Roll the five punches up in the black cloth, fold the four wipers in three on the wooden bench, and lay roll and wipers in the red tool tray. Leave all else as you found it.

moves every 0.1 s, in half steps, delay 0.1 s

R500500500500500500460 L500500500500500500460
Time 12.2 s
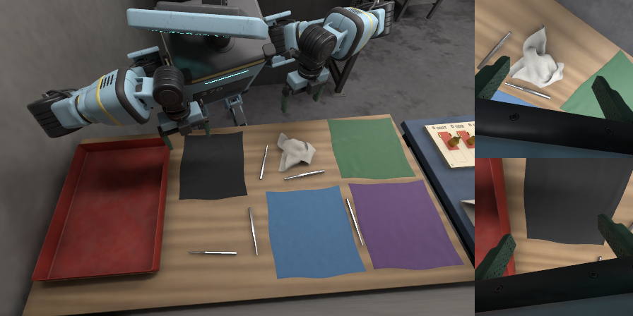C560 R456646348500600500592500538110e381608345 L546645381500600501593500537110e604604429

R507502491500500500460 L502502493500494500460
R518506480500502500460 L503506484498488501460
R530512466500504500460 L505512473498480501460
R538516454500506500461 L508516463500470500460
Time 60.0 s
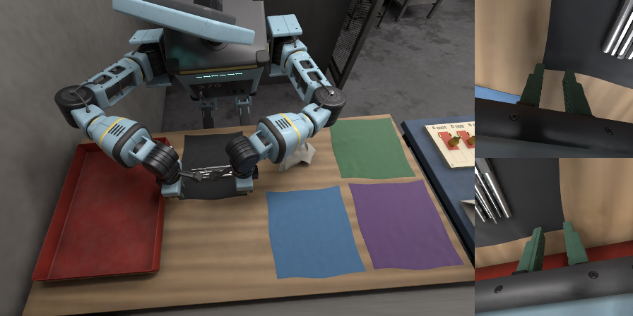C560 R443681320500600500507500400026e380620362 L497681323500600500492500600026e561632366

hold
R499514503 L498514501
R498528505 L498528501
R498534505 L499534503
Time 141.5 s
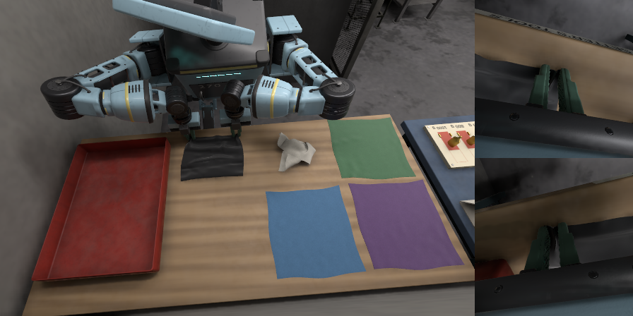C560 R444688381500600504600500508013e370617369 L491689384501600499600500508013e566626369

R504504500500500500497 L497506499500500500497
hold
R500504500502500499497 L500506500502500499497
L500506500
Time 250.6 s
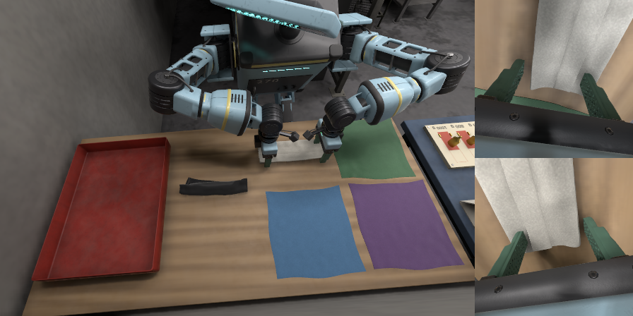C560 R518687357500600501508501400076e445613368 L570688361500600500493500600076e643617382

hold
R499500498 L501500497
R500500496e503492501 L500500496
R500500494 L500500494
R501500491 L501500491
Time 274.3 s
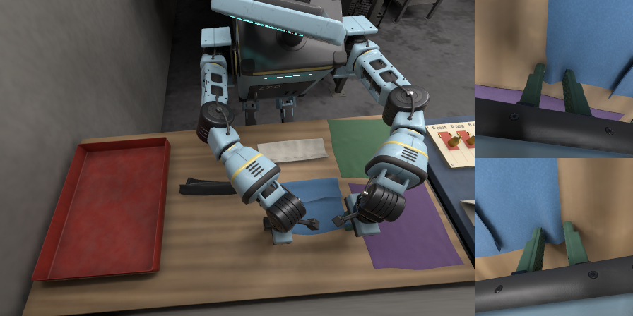C560 R521688289500600504507504400024e478627349 L579689294500600504493496600023e614628359

R499506498498500501497 L501506497500500500497
hold
R501506497500500500497 L499506498500500500497
hold
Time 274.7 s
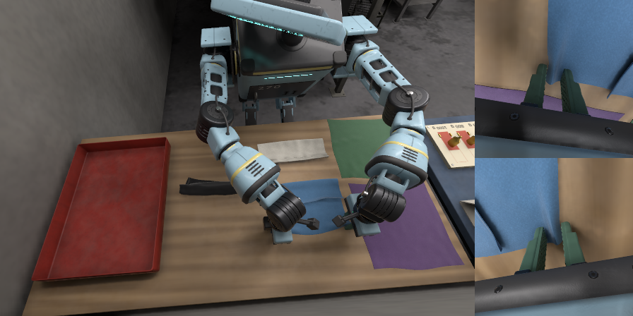C560 R521688289500600504507504400019e478627349 L579689293500600504493496600018e614628359

R501506497500500500497 L501506497500500500497
hold
R499506498500498500497 L502506499500498500497
hold
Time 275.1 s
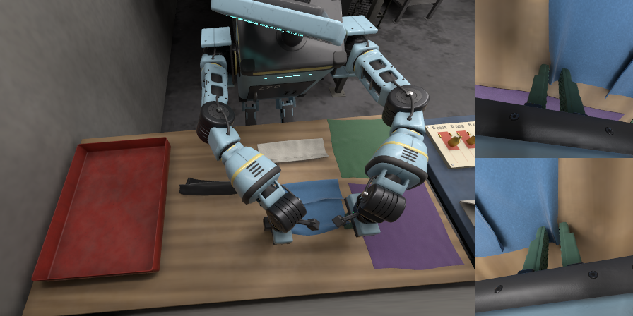C560 R521688289500600504507504400013e478627349 L579689293500600504493496600013e614628359

R499506498498500501497 L501506497500500500497
hold
R499506498500500500497 L501506497500500500497
hold
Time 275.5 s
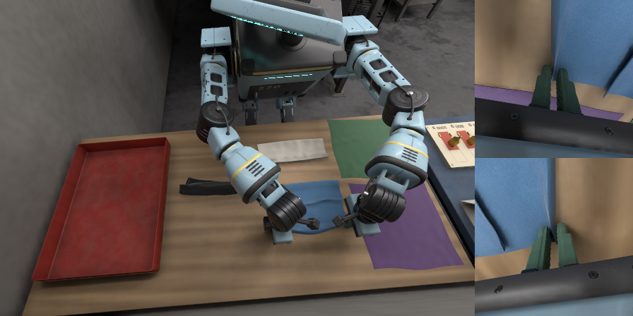C560 R521688289500600504507504400007e478627349 L579689293500600504493496600005e614628359

R501506497500500500497 L500506500500500500497
hold
hold
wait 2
R499506498500500500506 L500506500500500500506
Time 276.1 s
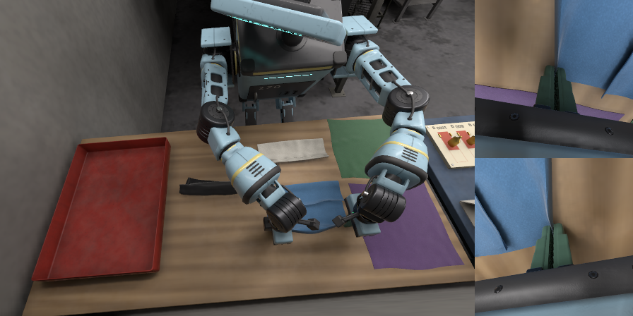C560 R521688288500600504507504400003e478627349 L579689293500600504492496600003e614628359

hold
hold
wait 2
R501496502496500500500 L501496502496500500500
R500486504489500500500 L500486506491500499500
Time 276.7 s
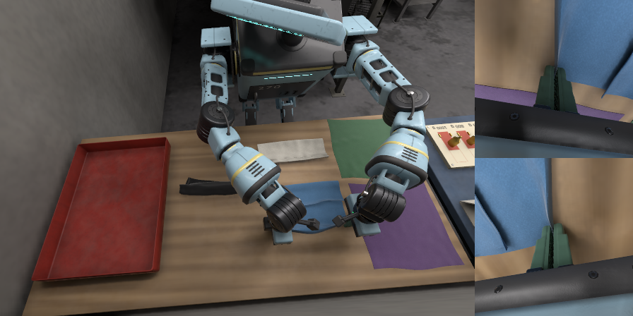C560 R521688288500600504507504400003e478627349 L579689293500600504492496600003e615628359

R499474509485500499500 L500472511485500499500
R497466516482500498500 L499464515483500500500
R498464522480500499500 L499464522481500501500
R498468524480500499500 L498470524480500499500
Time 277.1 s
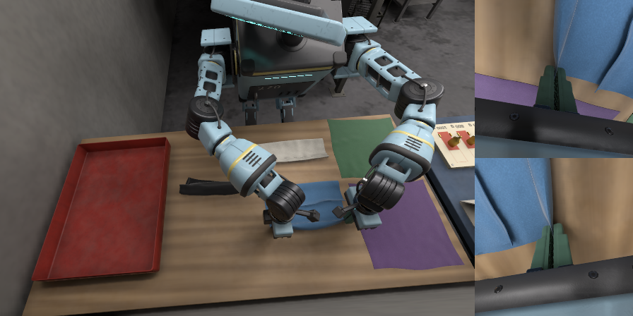C560 R521683290500600494507494400003e470621350 L579684295501600493493507600003e623622362

R499474526480500497500 L500474528480500499500
R497480531478500498500 L498478530480500499500
R496484536478500499500 L498484535478500499500
R499488537480500499500 L497488537480500499500
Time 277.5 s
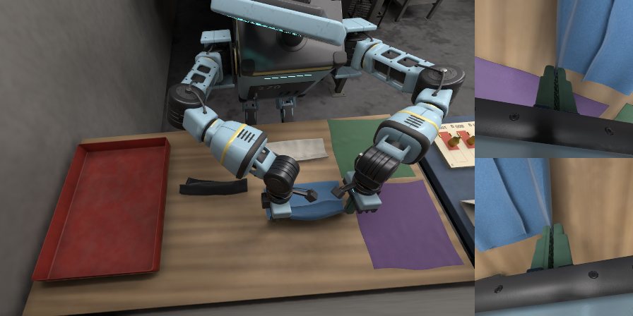C560 R521677296502597477507477403003e459613354 L579678301501598478493522597003e633616367

R499496537482500498500e470472517 L497494537480500499500e527476522
R496502536482498498500 L497502537480500499500
R497506537480498499500 L497506537480500499500
R499510537482500498500 L498512535482500498500
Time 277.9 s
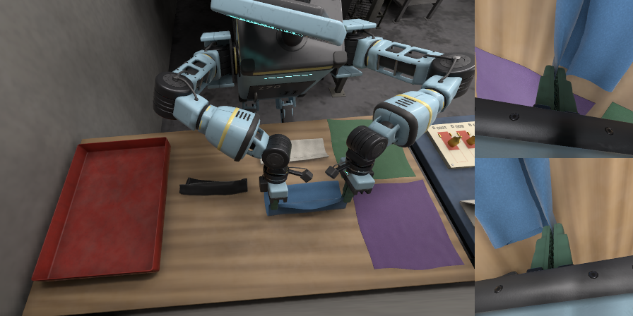C560 R520676304503593463507463408003e452607358 L578677310502593463493537592003e640611372

R498516535484500497500 L497516533484500497500
R497520531485500499500 L497520533485500499500
R497520527487500499500 L498520529487500499500
R498518522489500500500 L499520522489500500500
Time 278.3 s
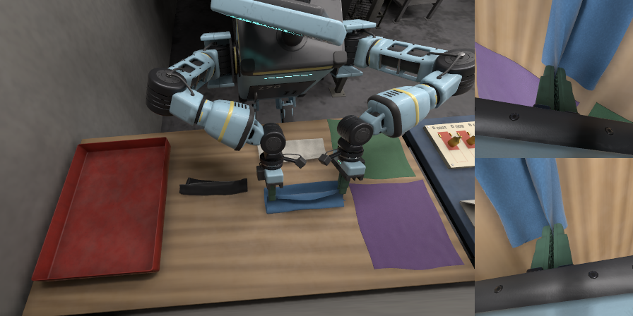C560 R520679312504587451507450413003e448606359 L578680317503587451494550587003e644611374

R498516518491500499500e500502500 L500518517491500499500
R500514513494500500500e506496500 L500514513
R500506506e502500499 L500506506497500499500
L498500501498500501500
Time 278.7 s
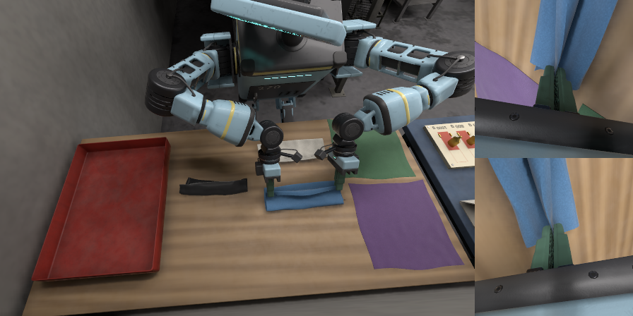C560 R519683316504583445506444417003e448606359 L577683321504583445494555583003e645613374

hold
L500500500
R500500500500500500531 L500500500500500500531
L500500500502500499500
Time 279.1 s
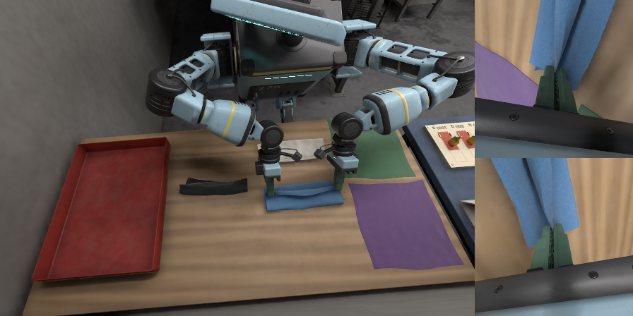C560 R519683316504583444506444417003e448606359 L577684321504583444494556583003e645613374

R501500502503500501500 L501500502504500499500e496494500
R499500503506500500500 L501498502506500500500e496490501
R500498504508500499500 L500498504507500502500
R500498504507500502500 L500500504507500502500
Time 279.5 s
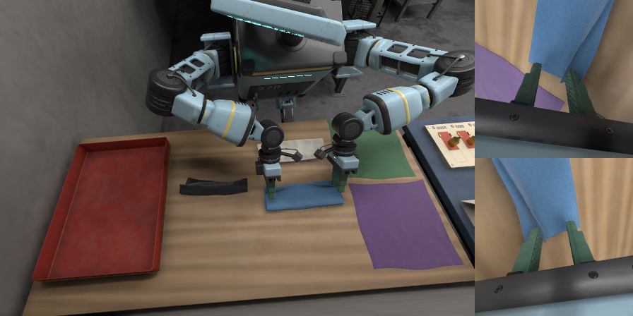C560 R519683317504584446506446416034e448606359 L577683322504584447494554584034e644612374

R501498502505500502500 L501500502506500500500
R500500500504500500500
hold
hold
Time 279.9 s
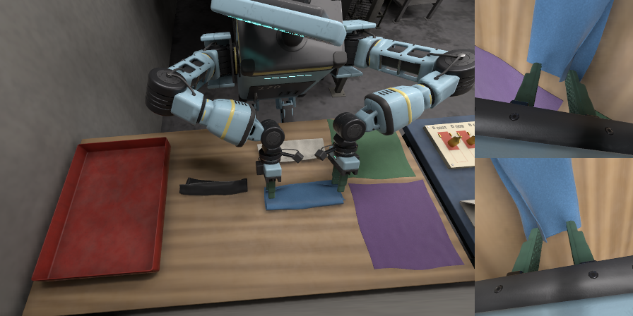C560 R519682317504587450507450414034e448606360 L577683322504587450494550586034e644612375

L501500502
R500502504506500500500 L500502504507500502500
R498504507515500501500 L500502504515500501500
R499504509522500502500 L500504506524500502500
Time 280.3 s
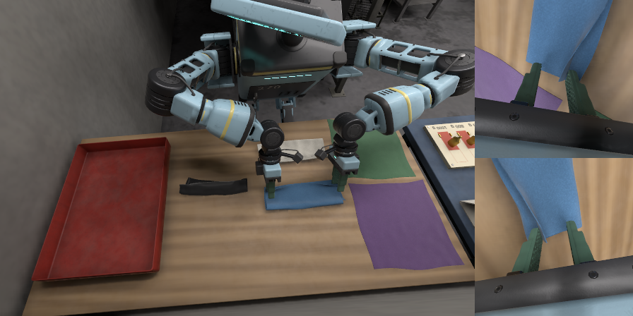C560 R519682318504588452507452413034e448606360 L577683323503588452494548587034e644612375

R499504513529500502500 L500506511529500502500
R499504515531500503500 L500506513530500502500
R499506515531500503500e511506494 L498506511530500502500
R499508513530500502500e512506493 L498508511531500503500
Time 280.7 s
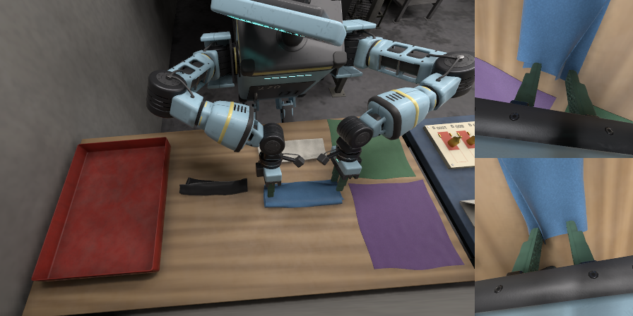C560 R519683320502596470507470405034e448607359 L577684325502596471493530595034e643613374

R499508513530502502500e509516490 L499508513531500503500
R500510517529502502500e509518490 L498510518529500502500
R498512524524500502500 L498510524524500502500
R498504529513500501500 L498506529515500501500
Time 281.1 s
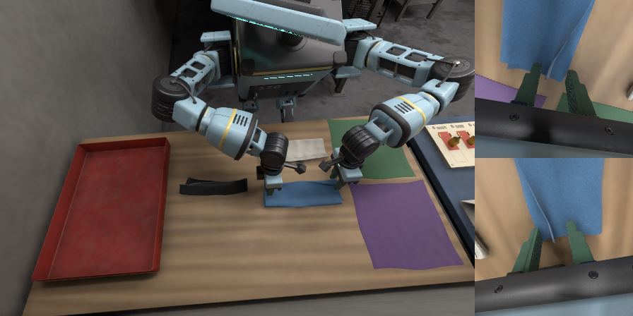C560 R519685324501600493507493400034e451610357 L577686328500600493493507599034e641615371

R498496529506500500500 L498496529
R498486524 L498486524e505482509
R497478516 L500478517
R499472513 L499474513
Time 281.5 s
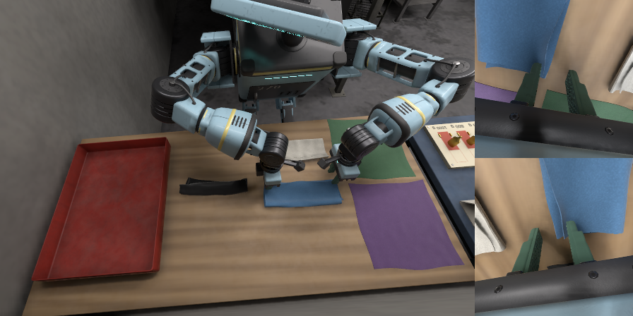C560 R518684330500600500507500400034e449610357 L576686334500600500493500600034e642615372

R499472513 L499472513
R499472515 L499472515
R499474515 L499472515
R499474515 L499474515
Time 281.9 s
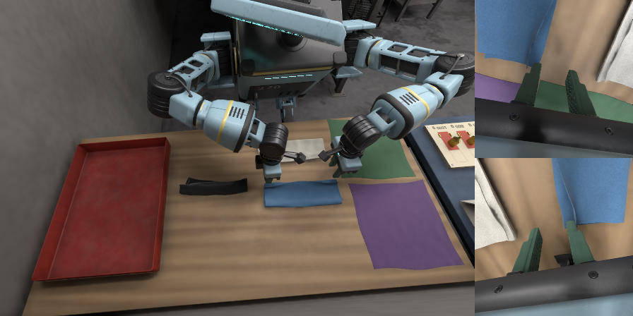C560 R518678333500600500507500400034e448607359 L576680337500600500493500600034e643611374

R499474515 L499474515
R499474515 L499474515
R499474515 L498474518
R498474518 L498474518
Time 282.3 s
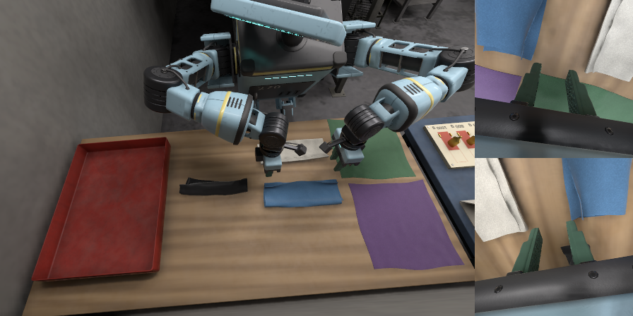C560 R518673336500600500507500400034e446604361 L576674340500600500493500600034e644608376

R498474518 L499474515
R499476515e502480510 L499478515
R500480511e501484508 L499480513
R499484509e497496503 L499484509
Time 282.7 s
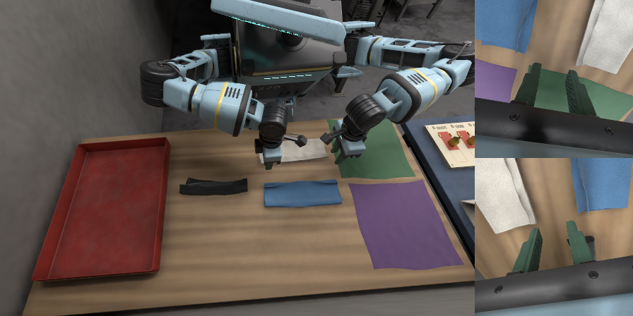C560 R517667340500600500507500400034e445601363 L576668344500600500493500600034e645606377

R498490507e496506500 L500488506
Re499506498
hold
hold
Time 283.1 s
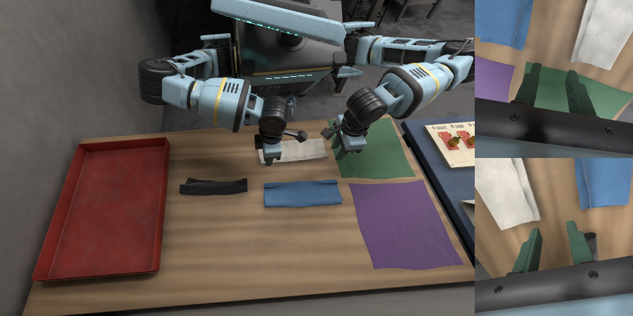C560 R517665341500600500507500400034e444601363 L576666346500600500493500600034e645605378

R500500500 L520492501502500493500
L543484501503500484500e504484511
L566476501502500476500e504474518
L579474501502500470500
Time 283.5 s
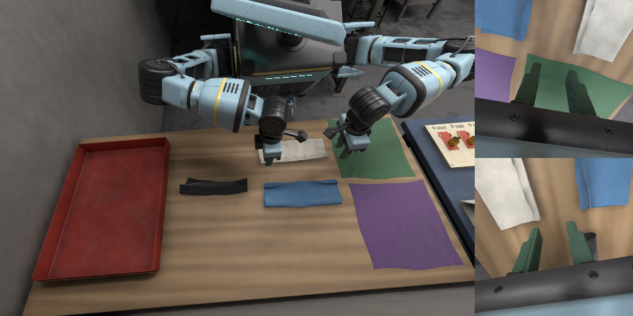C560 R517665341500600500507500400034e444601363 L580664346506600501493500600034e646603380

L579476501502500465500
L573482501504500464500
L566488499502500465500
L560492501502500465500
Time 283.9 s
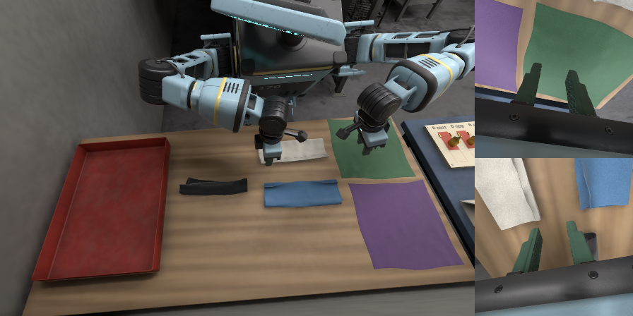C560 R517665341500600500507500400034e444600363 L597659346530595503493500600034e647599383

L556496501502500465500e487486500
L551500500503500467500e484486497
L545500500502500470500
L539500501501500474500
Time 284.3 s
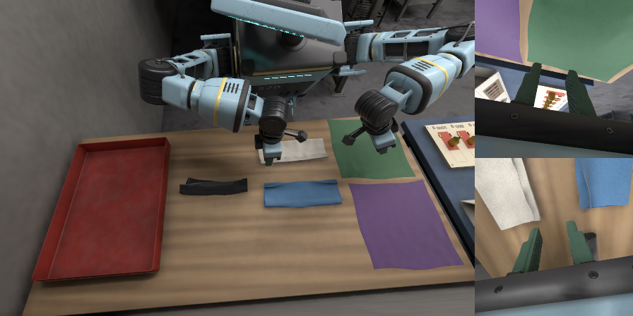C560 R517665341500600500507500400034e444600363 L609658346553585504493500600034e645596383

L530500500501500478500
L522498501501500485500
L511500500501500491500
L504500500
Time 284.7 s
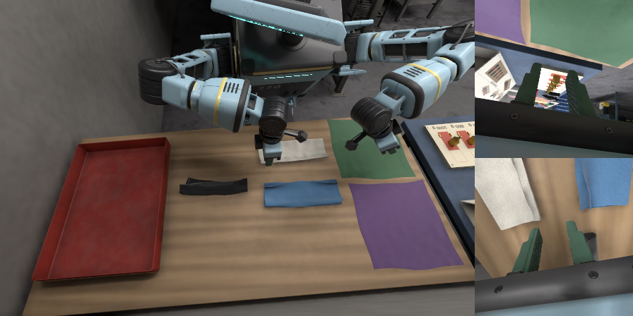C560 R517665341500600500507500400034e444600363 L616658346566575505493500600034e643596382

hold
hold
L511506496499500509500
L525512493498500518500
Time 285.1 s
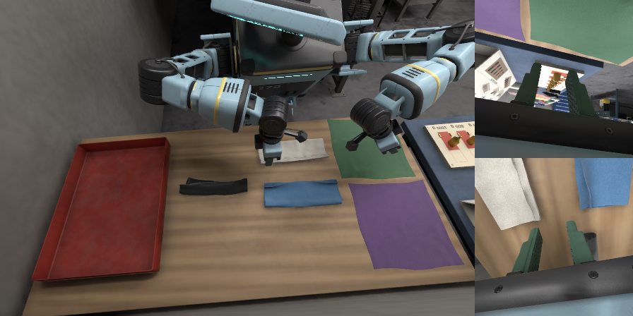C560 R517665341500600500507500400034e444600363 L617658346567574505493500600034e643596382

L539518490499500526500
L547520489498500530500
L551520488497500533500
L550520486497500533500
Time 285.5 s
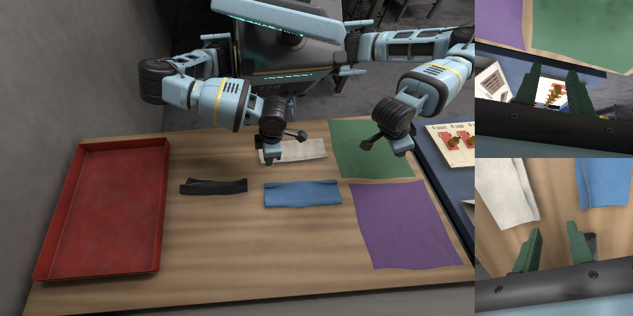C560 R517665341500600500507500400034e444600363 L625661344553585504493500600034e655601389

L550520486497500533500e558546547
L550520486497500533500e553552545
L551520488497500533500
L548518486497500533500
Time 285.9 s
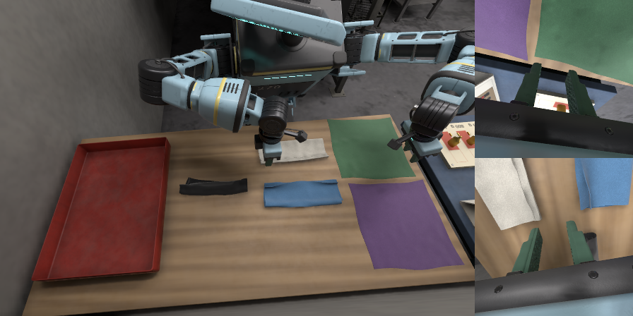C560 R517665341500600500507500400034e444601363 L636666341529596503492500600034e668611399

L545516488497500531500
R500500500 L539514490496500525500
L529510491498500518500
L521506494499500513500
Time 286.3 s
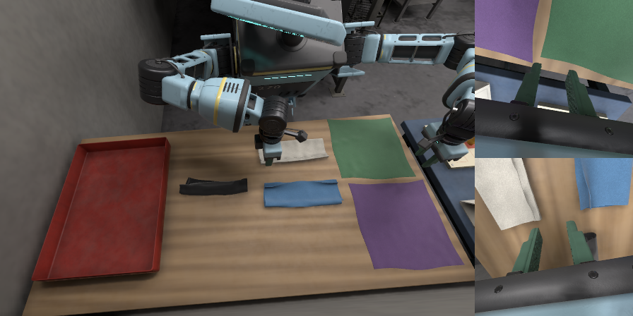C560 R517665341500600500507500400034e444601363 L645669339507600500492500600034e675618408

L511504496499500509500
L502502499
hold
hold
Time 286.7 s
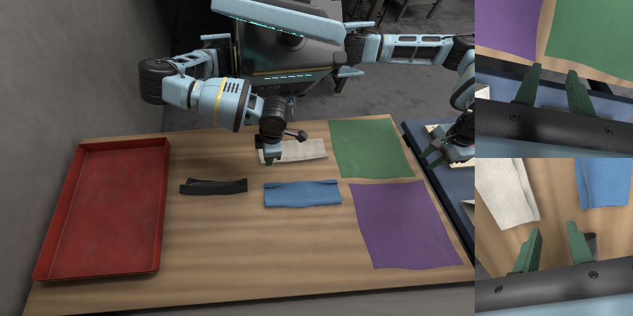C560 R517665341500600500507500400034e444601363 L648670338499600500492500600034e676620410

hold
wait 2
L497500499 B500501500
L496500500
L496500500 B499503500
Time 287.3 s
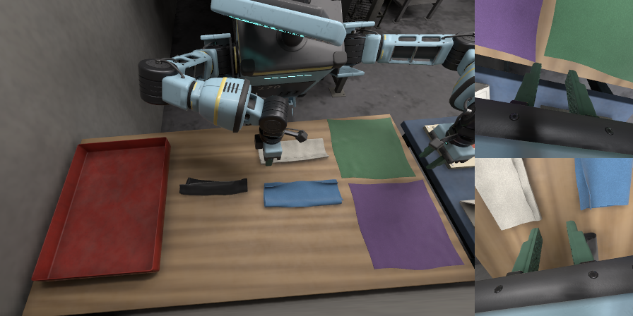C560 R518665341500600500507500400034e445601363 L648670338500600500492500600034e676620410

L493500498 B499504500
L492500496 B499504500
L490500497 B499505500
L488500496 B499506500
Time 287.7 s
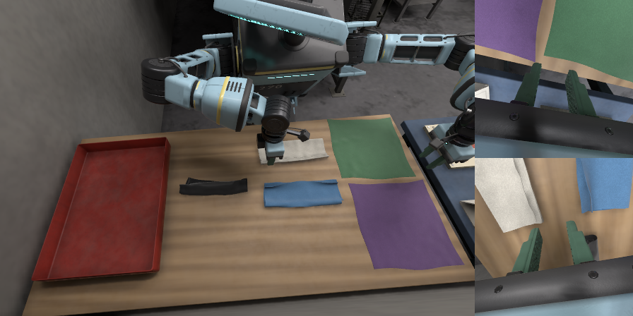C560 R519665342500600500507500400034e446601364 L648670338500600500492500600034e677620409

L486500497 B499507500
L486500497 B498507500
L483500495 B498508500
L482500496 B498509500
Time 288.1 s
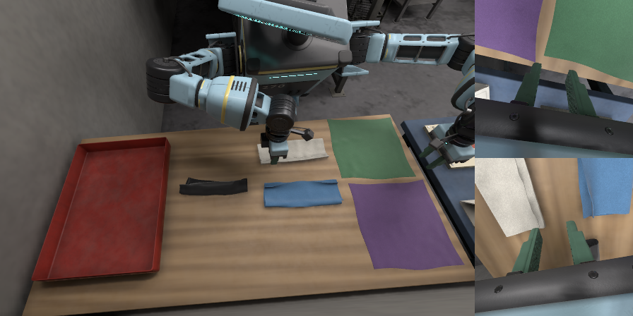C560 R522665343500600500507500400034e449601365 L648670338500600500492500600034e679619408

L481500494 B498510500
L481500494 B498511500
L479500495 B498511500
L476500494e491490488 B498511500
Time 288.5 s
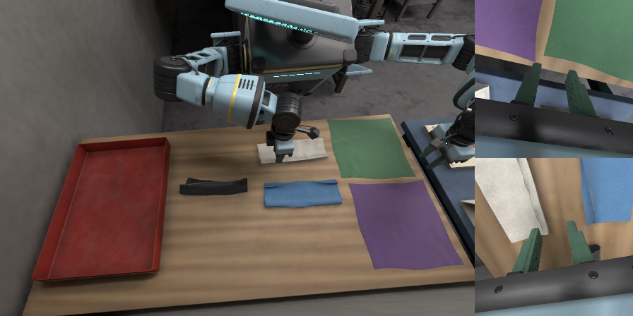C560 R527665344500600500507500400034e453601366 L648670338500600500492500600034e682618407

L474500493e488486485 B498512500
L474500493 B498513500
L475502494 B497514501
L474500493 B497514501
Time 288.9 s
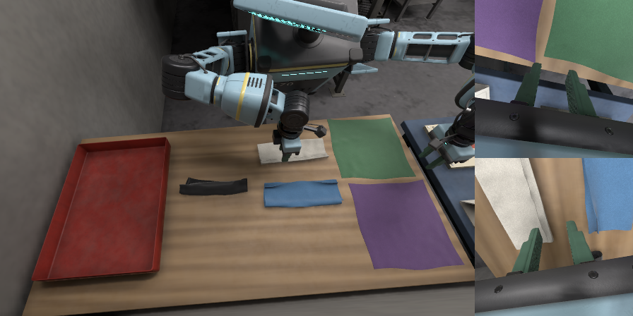C560 R532665345500600500507500400034e458601367 L648670338500600500492500600034e685616405

L472498493 B497514500
L469500492 B497515500
L469500492 B497515500
L471500491 B497516500
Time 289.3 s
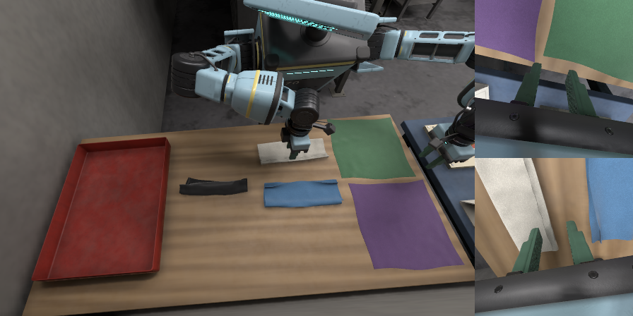C560 R538665347500600500508500400034e465601369 L648670338500600500492500600034e689615404

L469500490 B497516500
L469500490 B497516500
L469500492 B497516500
L468500493 B497517500
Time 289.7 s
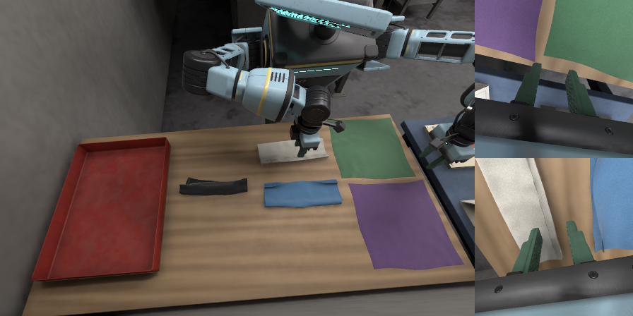C560 R545665349500600500508500400034e472601371 L648670338500600500492500600034e693614401

L467500491 B497517500
L467500491e480490480 B497517500
L467500491e477488479 B497517500
L467500491 B497517500
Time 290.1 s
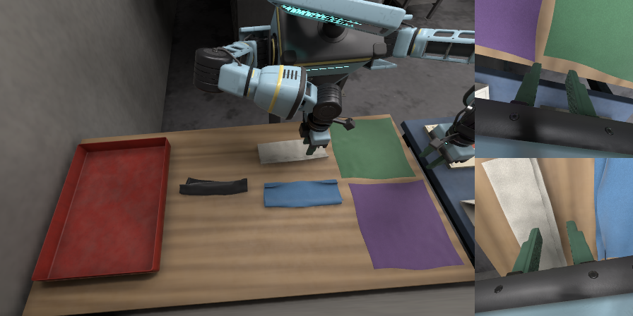C560 R553664351500600500508500400034e479600373 L648670338500600500492500600034e696613399

L467500491 B497517500
L467500491 B496516501
L467500491 B496516501
L468500493 B497516500
